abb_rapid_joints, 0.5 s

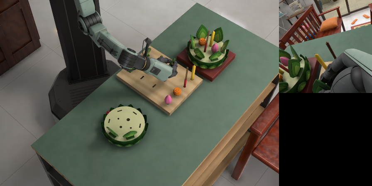R joints -18 12 95 48 -86 18, 480 355 106, -59 60 -55, 80 52 -29, 3, tips 19 43 148, 31 64 150, 8 66 150, -14 49 70. Torso joints 680. Base. Camera 1549 -83 1480, -56 15 -81, 27 96 -1
MoveAbsJ [-18.0,12.4,95.1,48.5,-86.4,18.5], vmax, fine, tool0;
g_MoveTo 3.2;
Set_thumb [19.2,42.6,148.2];
Set_index [30.8,63.7,150.1];
Set_middle [7.9,65.9,149.6];
Set_ring [-13.5,49.5,70.4];
Set_torso [680.1];
Set_base [0.0,0.0,0.0];

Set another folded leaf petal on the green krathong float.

MoveAbsJ [-15.3,8.0,103.9,43.6,-83.4,28.5], vmax, fine, tool0;
g_MoveTo 0.0;
Set_thumb [21.3,60.2,141.8];
Set_index [28.5,54.6,146.6];
Set_middle [7.3,58.6,145.8];
Set_ring [-13.6,52.2,66.9];
